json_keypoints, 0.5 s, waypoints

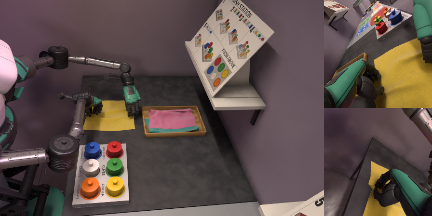R 386 293 794, 0 3 -100, 23 97 3, 8, tips 16 40 121, 20 60 124, 4 67 125, -13 61 122, -27 62 110. L 576 309 796, 1 -1 -100, -27 96 -2, 25, tips 15 -27 124, 21 -68 126, 4 -67 125, -12 -68 122, -28 -70 109. Base. Camera 543 -732 1694, 15 76 -64, 99 -11 10
{"right": {"points": [385.9, 289.4, 913.7, 383.2, 279.2, 793.3, 389.7, 306.2, 794.1], "thumb": [16.2, 40.4, 120.9], "index": [20.4, 59.7, 123.8], "middle": [3.9, 66.7, 124.8], "ring": [-12.7, 60.8, 121.6], "little": [-27.3, 62.3, 109.6]}, "left": {"points": [574.3, 310.3, 915.7, 569.9, 330.4, 795.3, 582.1, 286.9, 796.1], "thumb": [15.1, -27.4, 124.4], "index": [20.7, -67.9, 126.4], "middle": [4.2, -67.3, 125.4], "ring": [-12.5, -68.1, 121.9], "little": [-27.9, -70.1, 109.2]}, "base": [0.0, 0.0, 0.000]}

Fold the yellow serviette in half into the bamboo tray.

{"right": {"points": [386.7, 289.3, 912.8, 384.6, 282.6, 792.6, 389.3, 302.1, 793.1], "thumb": [17.2, 51.2, 117.4], "index": [20.7, 51.5, 121.9], "middle": [3.9, 57.2, 123.4], "ring": [-12.6, 57.2, 121.6], "little": [-27.3, 59.1, 109.6]}, "left": {"points": [574.8, 310.4, 915.6, 570.2, 331.4, 795.3, 582.5, 287.3, 795.8], "thumb": [15.1, -26.6, 124.5], "index": [20.8, -66.8, 125.6], "middle": [4.2, -66.9, 126.0], "ring": [-12.5, -68.2, 121.8], "little": [-27.8, -70.3, 109.2]}, "base": [0.1, 0.1, 0.000]}
